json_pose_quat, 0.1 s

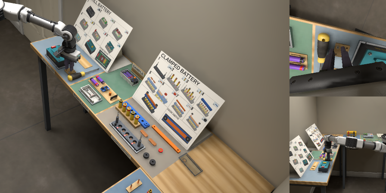R 799 -124 48, 0 0 -100, -43 90 0, 19. Base. Camera 144 -1223 1111, 56 46 -69, 74 -65 17
{"arm": {"position": [0.799, -0.124, 0.048], "rotation": [0.002, 0.220, -0.975, -0.001], "gripper": 0.019}, "base": [0.000, 0.000, 0.000]}

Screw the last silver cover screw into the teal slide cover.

{"arm": {"position": [0.799, -0.124, 0.040]}}
